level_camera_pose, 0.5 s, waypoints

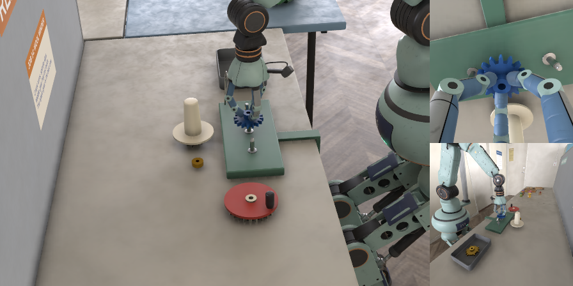R 38 926 1430, -1 100 0, -62 -1 -78, 17, tips 0 -15 146, 14 8 146, -16 9 146. Base. Camera 1004, -3 58 82, 100 5 0
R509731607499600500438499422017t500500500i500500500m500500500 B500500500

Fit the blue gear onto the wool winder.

R510734607499600500438500422002t500512494i484491491m517490491
